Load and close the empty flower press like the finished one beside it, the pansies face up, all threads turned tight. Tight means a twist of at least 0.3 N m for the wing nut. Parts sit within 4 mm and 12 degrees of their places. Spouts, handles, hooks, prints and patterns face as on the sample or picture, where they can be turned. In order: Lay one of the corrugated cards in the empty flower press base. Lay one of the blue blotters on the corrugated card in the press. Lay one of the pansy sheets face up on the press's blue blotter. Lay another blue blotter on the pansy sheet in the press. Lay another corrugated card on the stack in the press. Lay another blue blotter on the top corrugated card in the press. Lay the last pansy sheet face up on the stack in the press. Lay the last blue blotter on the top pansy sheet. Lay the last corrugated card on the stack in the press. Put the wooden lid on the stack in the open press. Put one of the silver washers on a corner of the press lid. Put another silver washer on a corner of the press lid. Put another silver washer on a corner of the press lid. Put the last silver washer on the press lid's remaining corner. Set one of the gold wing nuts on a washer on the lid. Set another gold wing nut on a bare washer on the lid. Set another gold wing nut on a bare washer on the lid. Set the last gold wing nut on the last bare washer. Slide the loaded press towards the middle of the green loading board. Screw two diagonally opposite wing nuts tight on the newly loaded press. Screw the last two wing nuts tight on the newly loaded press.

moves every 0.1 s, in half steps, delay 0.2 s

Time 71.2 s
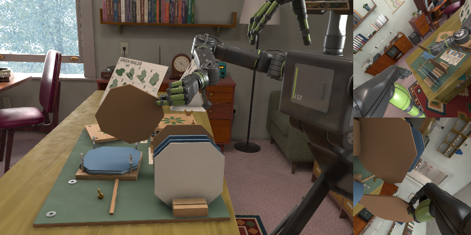C518 R487567484404516478524514404000t515539623i517553625m507545563r490542557l478542551e530534591 L558516435500600500599500486096t515512623i521394624m504394625r487393622l472396602e626524409

R489512521535482515500
R489512521537482516500
R489514521537482515500
R489514521536482514500
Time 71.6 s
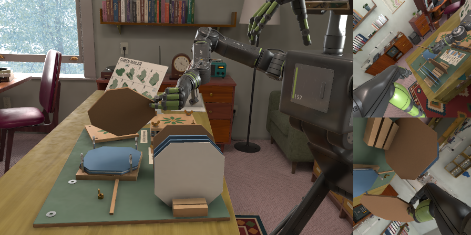C518 R484570488405511470532538413000t515539623i517553625m507545563r490542556l478542551e532527593 L558516435500600500599500486096t515512623i521394624m504394625r487393622l472396602e626524409

R487512520535482515500e520450479
R487512520535482515500e522450471
R486512522537484515500e523450464
R489510521534486513500e515468474
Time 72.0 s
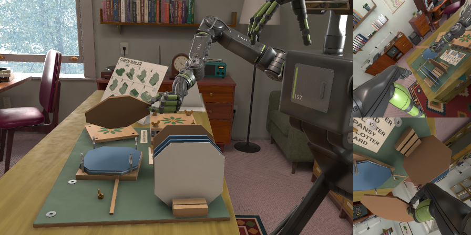C518 R481573492409509459537563432000t515539623i517553625m507545563r490542556l478542551e537516590 L558516435500600500599500486096t515512623i521394624m504394625r487393622l472396602e626524409

R491510518531486514500e505488489
R490510520531484514500e500500496
R490512520532484512500e497502496
R490512520534482513500e498500495
